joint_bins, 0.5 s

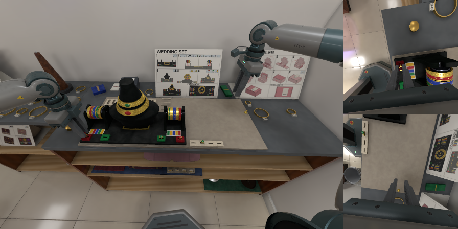R joints 110 54 -107 92 -78 89 -46, 628 -395 164, 0 0 -100, 99 -13 0, 24. L joints 89 63 -91 116 -91 89 -45, 527 361 65, 0 0 -100, 99 -13 0, 12. Torso joints 673. Base. Head -6 46. Camera 136 -9 549, 69 -8 -72, -11 -99 0

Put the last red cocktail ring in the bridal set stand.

128 128 128 128 128 128 128 49 127 129 128 129 127 127 128 1 128 128 128 128 128 128
